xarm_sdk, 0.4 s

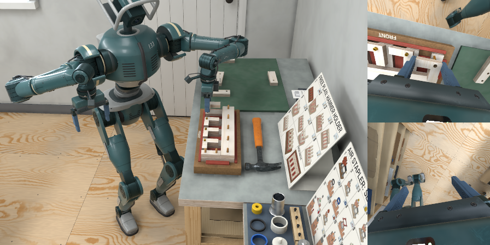R 344 -338 1042, 0 0 -100, 0 -100 0, 110. L 408 162 967, 0 0 -100, -75 67 0, 62. Base. Camera 1597 -743 1899, -69 45 -56, 56 83 -3
right.set_servo_cartesian([343.7, -338.2, 1042.3, -180.0, 0.0, 0.0])
right.set_gripper_position(850)
left.set_servo_cartesian([407.5, 161.8, 966.9, -180.0, 0.1, -131.7])
left.set_gripper_position(479)
base.move(0.0, 0.0, 0.0)

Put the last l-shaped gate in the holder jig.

right.set_servo_cartesian([343.7, -338.4, 1042.1, -180.0, 0.0, 0.0])
left.set_servo_cartesian([405.7, 161.2, 957.6, -179.9, -0.3, -131.3])
left.set_gripper_position(408)
base.move(0.2, -0.1, 0.0)
